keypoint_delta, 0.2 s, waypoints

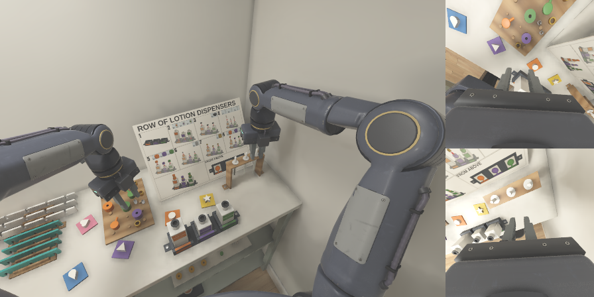R 114 497 486, 0 100 0, 99 0 17, 18. L -270 522 330, 9 100 -4, 48 0 88, 35. Base. Camera 696, 0 69 72, 100 0 0

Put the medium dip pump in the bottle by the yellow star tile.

R480515535500500501500500501 L449497493491501505492500505 B500500500
